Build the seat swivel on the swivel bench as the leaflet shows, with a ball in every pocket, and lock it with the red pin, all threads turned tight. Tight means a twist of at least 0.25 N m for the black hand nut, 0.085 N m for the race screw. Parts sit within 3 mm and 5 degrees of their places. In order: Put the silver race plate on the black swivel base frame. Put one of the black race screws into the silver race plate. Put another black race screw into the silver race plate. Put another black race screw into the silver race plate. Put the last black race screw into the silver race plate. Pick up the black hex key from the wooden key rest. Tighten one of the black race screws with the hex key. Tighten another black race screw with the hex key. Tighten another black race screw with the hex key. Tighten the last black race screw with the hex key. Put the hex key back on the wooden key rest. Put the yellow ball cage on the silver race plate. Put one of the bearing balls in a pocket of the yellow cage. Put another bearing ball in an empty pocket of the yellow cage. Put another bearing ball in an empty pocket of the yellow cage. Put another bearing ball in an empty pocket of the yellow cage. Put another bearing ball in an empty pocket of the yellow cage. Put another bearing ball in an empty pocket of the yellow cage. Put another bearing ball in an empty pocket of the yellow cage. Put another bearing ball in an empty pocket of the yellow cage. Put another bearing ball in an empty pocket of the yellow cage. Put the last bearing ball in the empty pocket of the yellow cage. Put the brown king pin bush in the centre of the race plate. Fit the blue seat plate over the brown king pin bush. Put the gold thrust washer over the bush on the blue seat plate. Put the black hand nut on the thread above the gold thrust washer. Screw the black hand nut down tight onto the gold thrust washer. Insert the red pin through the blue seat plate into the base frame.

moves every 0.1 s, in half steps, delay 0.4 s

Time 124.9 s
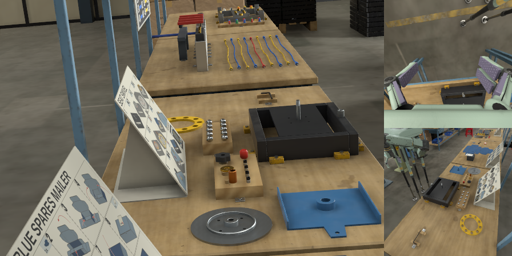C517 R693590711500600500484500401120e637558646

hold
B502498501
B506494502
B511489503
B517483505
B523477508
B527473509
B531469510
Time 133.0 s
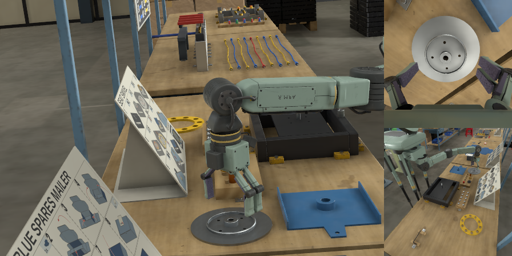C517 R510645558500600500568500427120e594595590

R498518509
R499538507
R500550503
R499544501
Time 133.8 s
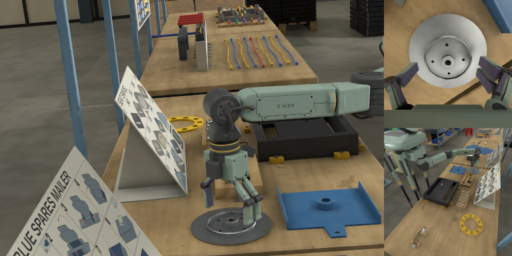C517 R510655560500600500568500427120e595599589

hold
R500500500500500500460
R500500500500500500460
R500500500500500500460
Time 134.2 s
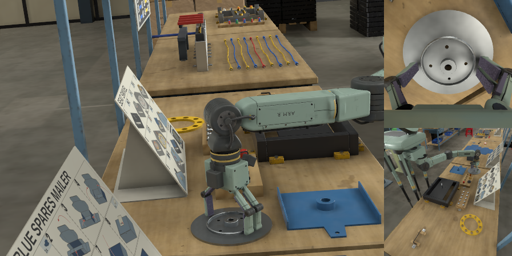C517 R510657560500600500568500427120e595600588

R500500500500500500460
R499502501500500500490
R499502501500500500490
R499502501500500500490
hold
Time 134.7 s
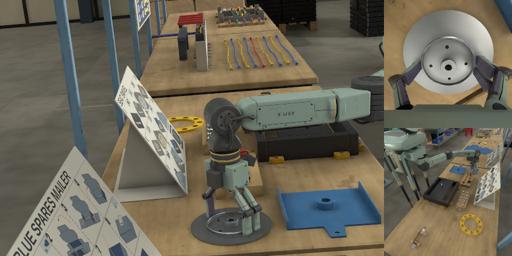C517 R510656559500600500568500427110e595600588

R499500501
R499492501
R499482501
R502462504
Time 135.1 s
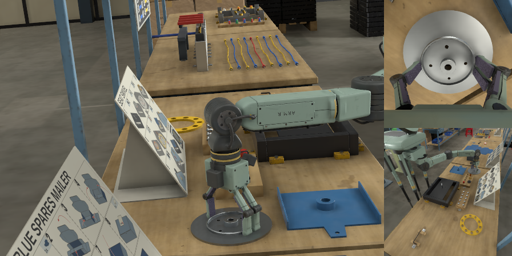C517 R510656560500600500568500427109e595600588

R505442507
R508432512
R510438522
R518446540
R526456558
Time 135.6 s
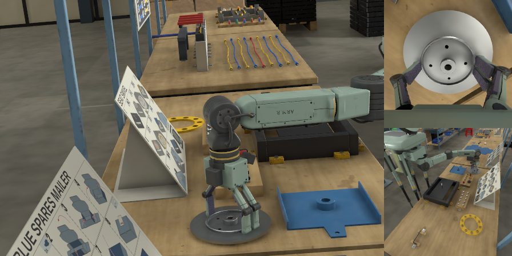C517 R510651560500600500568500427109e596597588

R534464576
R540470587501502499500
R541474593
R542476594503502500500
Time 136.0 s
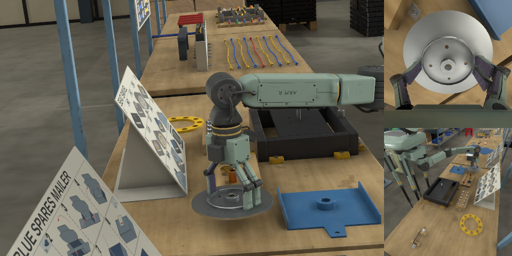C517 R514641569500600499568500427109e602592586

R542478594
R542476597
R542474594501502499500
R541476593
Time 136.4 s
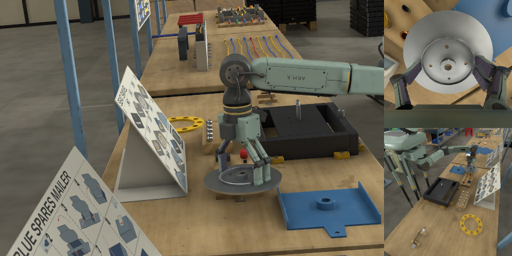C517 R522636588500600499567500426109e612589582

R541476593
R542476597
R541476595
R541476595503502500500
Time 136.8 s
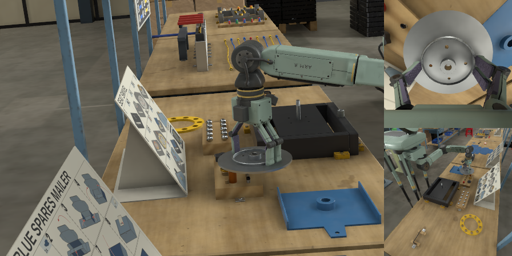C517 R530633606500600499567499426109e616587581

R541476598
R542476597501502499500
R539476594
R539476594
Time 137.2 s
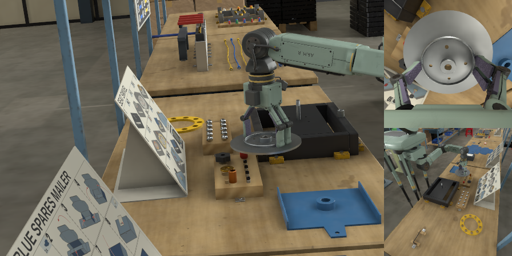C517 R539630626500600499567500426109e616583582

R539476594501502501500
R541474595
R542476597503502500500
R541476598
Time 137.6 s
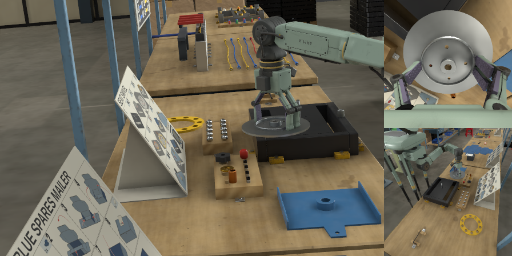C517 R550626650500600499566499425109e611578585

R539476594501502499500e440482540
R539474597e429492546
R538476593e433490550
R539480588503502500500e429500555
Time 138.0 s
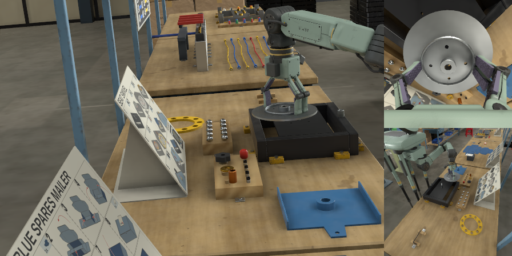C517 R558622667500600499565500424109e603571592

R534496573e439508547
R523512553e460502536
R510516528e481500518
R502512510e492506506
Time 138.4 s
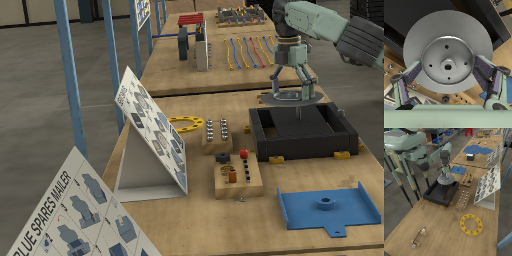C517 R566619688500600499565499424109e588569603

R500506500e499504501
R500498500500500500500
hold
hold
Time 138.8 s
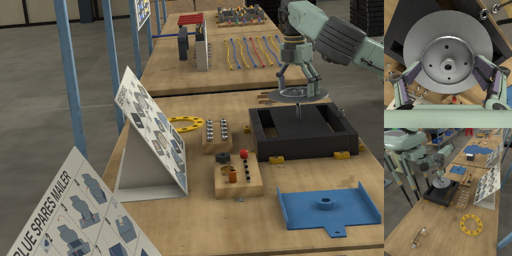C517 R570622697500600500564500423109e582570608

hold
hold
R499494499
R499496499
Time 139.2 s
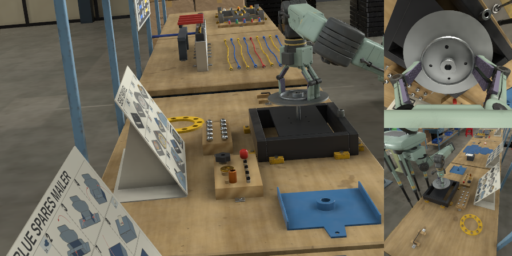C517 R570623697500600500564500423109e582570608

R499500499
R500500500
R500500500
R501500499
R501500499
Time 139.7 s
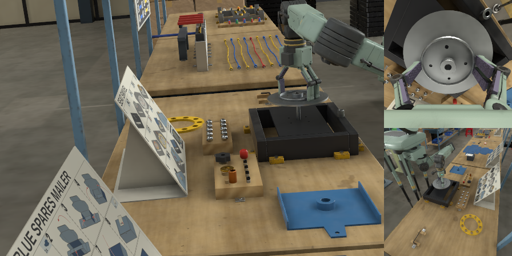C517 R570624697500600500564500423109e582571608

R501492499
hold
hold
hold
hold
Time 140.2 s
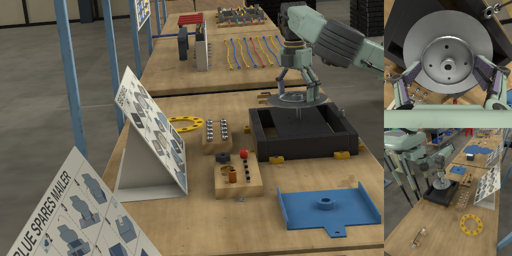C517 R570625697500600500564500423109e582571608

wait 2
R501494501
hold
R503494500
R503494500
R501494501
R499492501
R497492500
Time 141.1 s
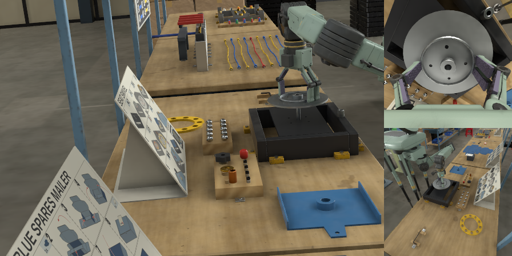C517 R570625697500600500564500423109e582571608

R499492499
R500494497
R501494496
R503494497
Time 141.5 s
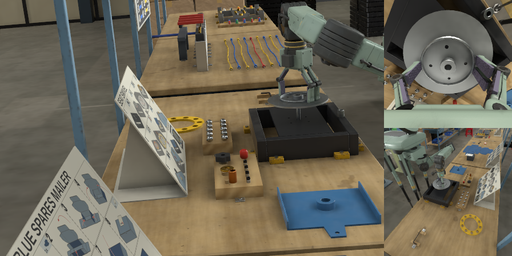C517 R570625697500600500564500423109e581571608

R503494500
R503494503
hold
R500494500
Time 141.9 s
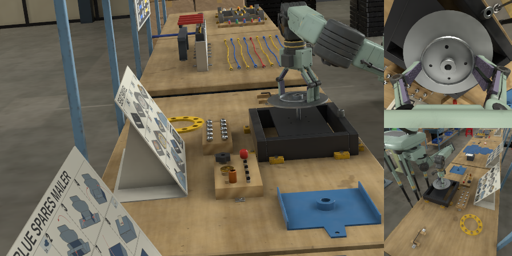C517 R570625697500600500564500423109e582571607

R499496499
R499498499
R500498500
R500498500
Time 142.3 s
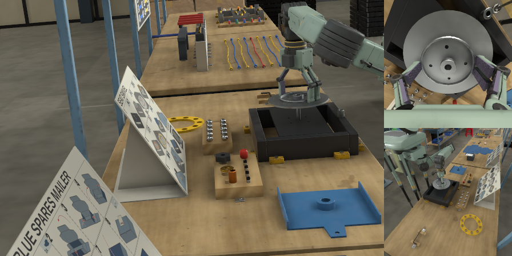C517 R570625697500600500564500423109e582571608

R500500500
R500500500
R500500500
R500500500
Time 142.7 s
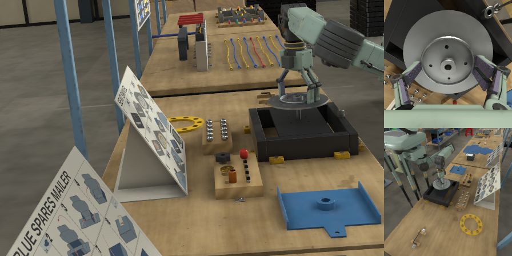C517 R570626697500600500564500423109e581571607

R500500500
R500498500
R500498500
R500500500
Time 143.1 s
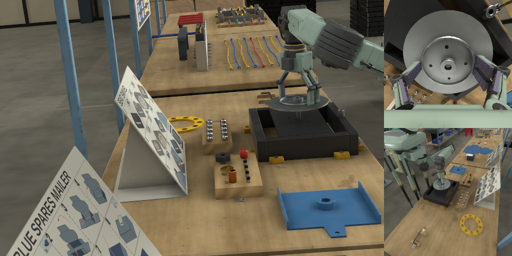C517 R570627697500600500564500423109e581572607

R500500500
R500498500
R500500500
R500504500
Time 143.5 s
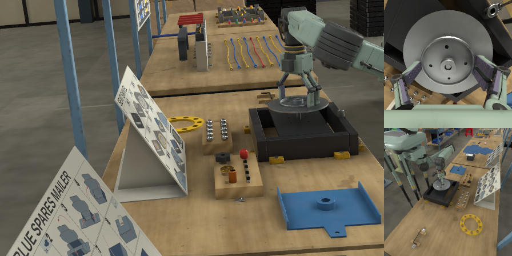C517 R570629697500600500564500423109e581573607

R500494500
hold
hold
hold
hold
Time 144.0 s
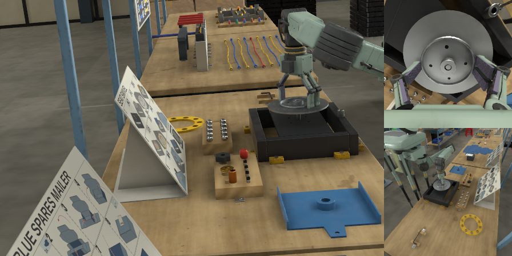C517 R570629697500600500564500423109e581573607

hold
R500492500
R500494500
R500496500
R501496499
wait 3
R501496501
hold
R499496501
hold
R499492499
hold
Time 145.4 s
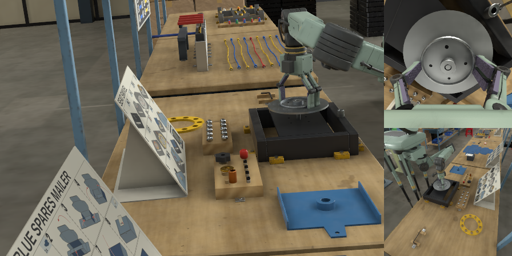C517 R570629697500600500564500424109e581573607

R500492497
hold
hold
R500494500
R500496500
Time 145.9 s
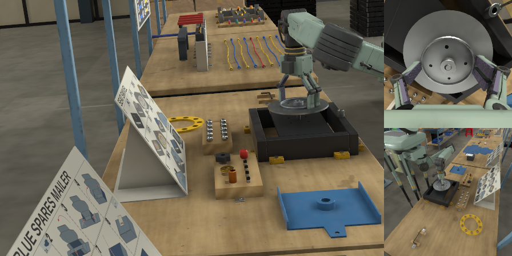C517 R570630697500600500564500423109e581573607

R500496500
R500496500
R500498500
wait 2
R500500500
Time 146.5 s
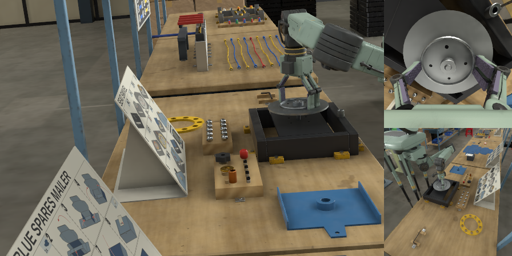C517 R570630697500600500564500423109e581573607

R500506500
R500518500
R500528500
R500528500
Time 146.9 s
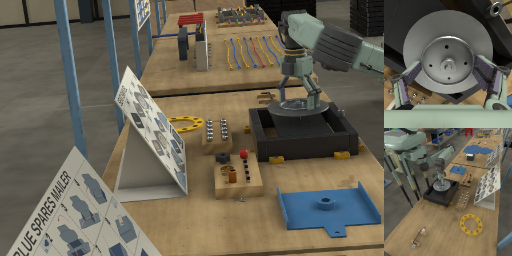C517 R570631697500600500564500423109e581573607

R500522500
R500512500
R500504500
R500498500
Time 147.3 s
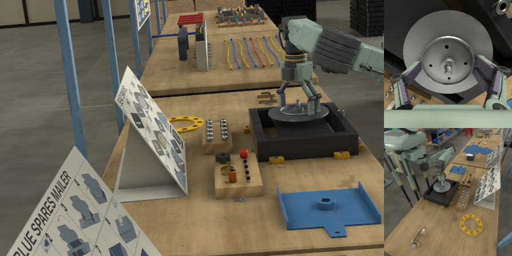C517 R570637697500600500564500423109e579576607

R500504500500502500511
hold
hold
hold
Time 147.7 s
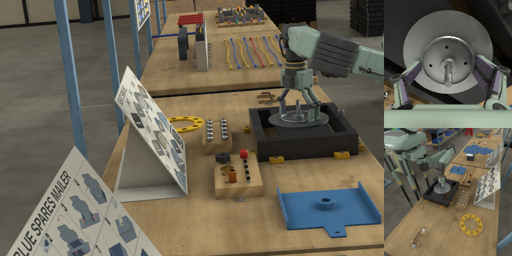C517 R570640697500600500564500424109e579577607

R501498499
R501488499
R500476497
R495456485
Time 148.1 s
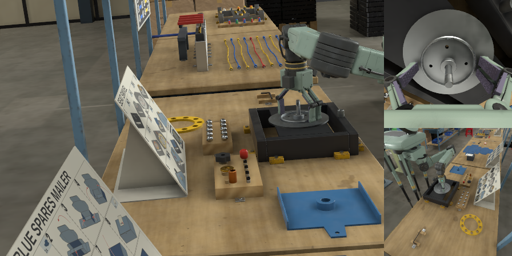C517 R570641697500600500564500423120e579577607

R490442467
R483438444
R476438425
R476446422
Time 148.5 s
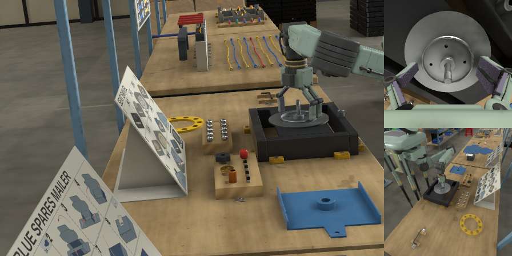C517 R570637696500600500564500423120e581576606

R479454433
R486468453
R493482472
R495492488
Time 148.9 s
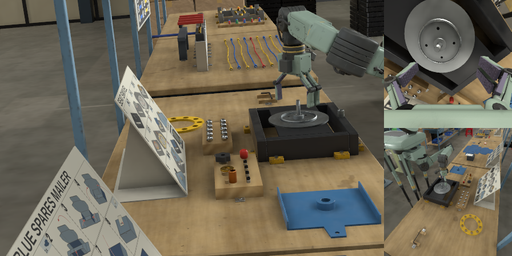C517 R566622681500600501564501423120e592576596

R498498496
R499500499
hold
hold
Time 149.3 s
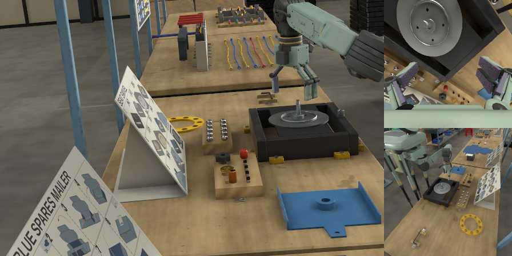C517 R563617674500600500564500423120e597577593

hold
B499498500
B497491500
B494481500
B492473500
B490468500
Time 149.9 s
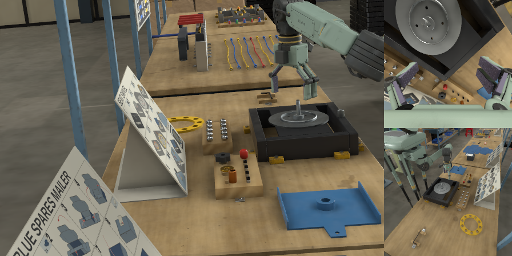C517 R563617674500600500564500423120e597577593

B490467499
B490469499
B492474500
B495483500
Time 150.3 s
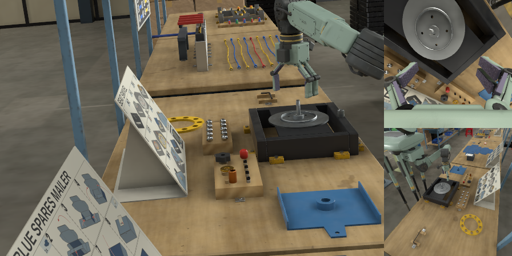C517 R567617685500600500564500423120e600577604

B498493500
hold
R500500497
hold
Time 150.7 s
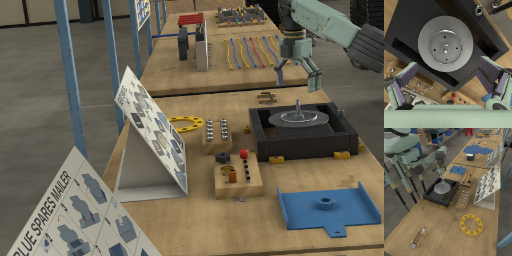C517 R570617697500600500564500423120e604577615

hold
hold
hold
hold
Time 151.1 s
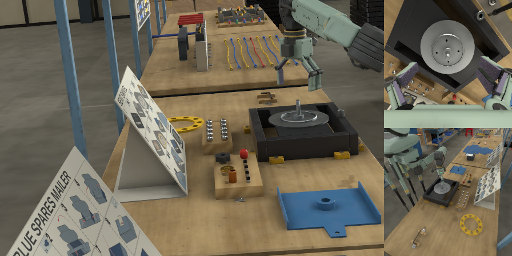C517 R570617697500600500564500423120e604577615

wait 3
R492502488500492500460
R481506473500484500460
R463514448500470500460
R448520426500454500460
R438524410500444500460
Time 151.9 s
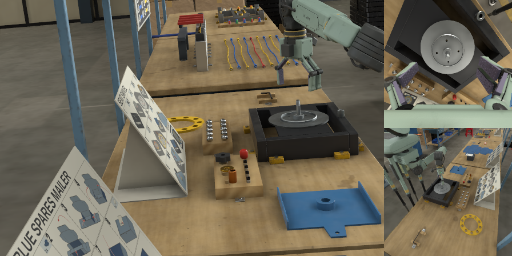C517 R570617696500600500565500424119e604577615

R434524403500442500460
R432526402499440501460
R432526399499438501460
R431526400499438501460
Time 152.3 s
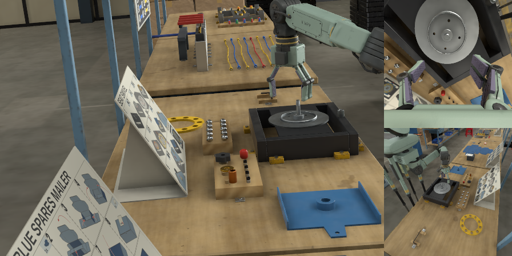C517 R560621681501600500585500448089e612580610

R431526400499440501460
R431526400499440501468
R432526402497440503500
R435524410497444503500
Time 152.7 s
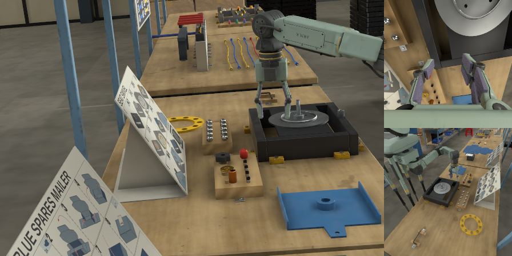C517 R543628657501600501600499496048e616582607

R443524420499450501500
R462526447499466501500
R482526476499484501500
R493516493
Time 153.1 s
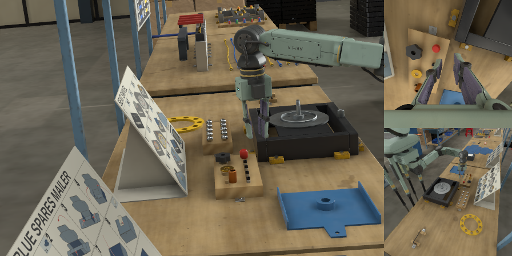C517 R530632639501600501594499534021e614584608

hold
R500500500499500501500
hold
hold
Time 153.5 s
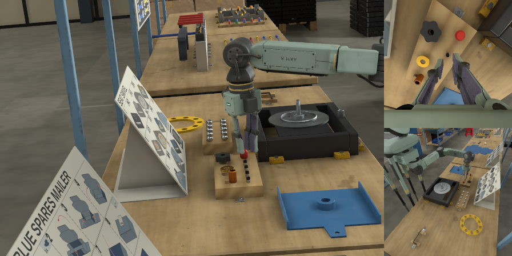C517 R525637631500600501587499549021e612586608

hold
R499508501
R499516501500502500500
R500524500
R501528499500502500500
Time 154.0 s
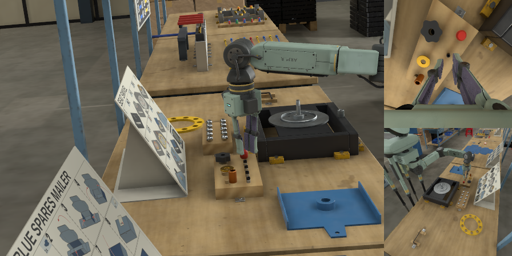C517 R525638631500600500587500549021e612586608

R500526500500502500500
R500520500500502500500
R501510501
R501504501500500500480
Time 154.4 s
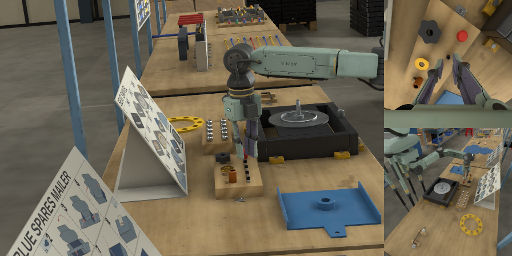C517 R525642631500600500588500548021e612588608

R500500500
hold
hold
hold
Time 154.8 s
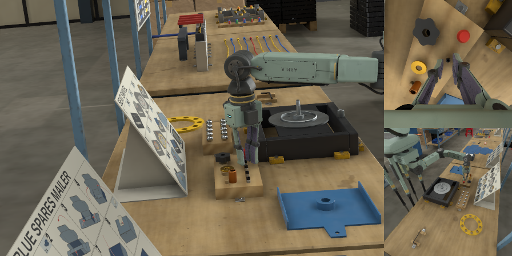C517 R525645631500600500588500547020e612589607

hold
hold
hold
R500498500
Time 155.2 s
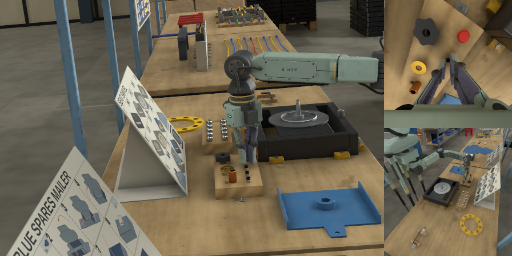C517 R525645631500600500588500547008e612589607

R500486500
R501470501
R508456509500498500500
R520452520500494500500
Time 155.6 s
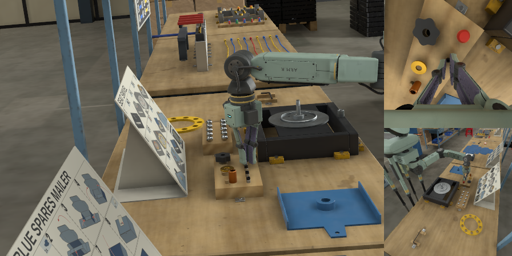C517 R525645631500600500588500547008e612589607

R542458546500486500500
R562466569500478500500
R576468584501474499500
R579468589501472499500
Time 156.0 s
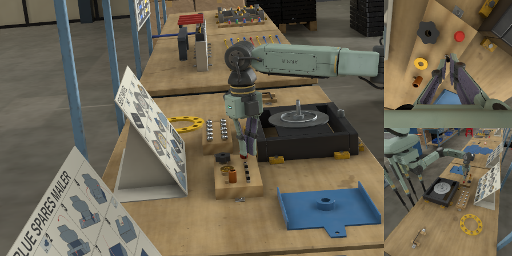C517 R528635634500600500587500550008e613585608

R576470586501474499500
R577470585501474499500
R581468589503472497500
R580470588503472497500e503486505
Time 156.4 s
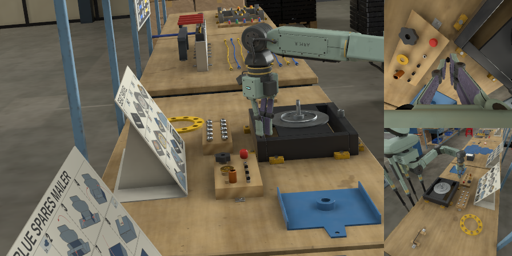C517 R542629650499600499577501564008e621578607

R580468590501472499500e496486507
R579472589501472499500e486488509
R577484588503474497500e478492510
R571504580503476497500e465508509
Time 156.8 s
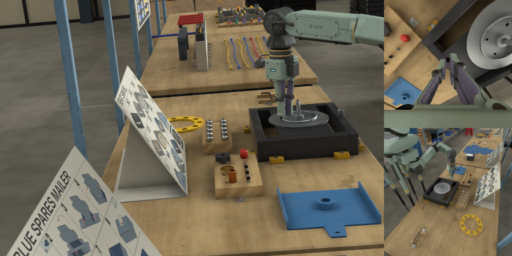C517 R559623669499600499562501578008e625571608

R545544551501484499500e462532501
R520576523501492499500e473544492
R503570505
R500544503
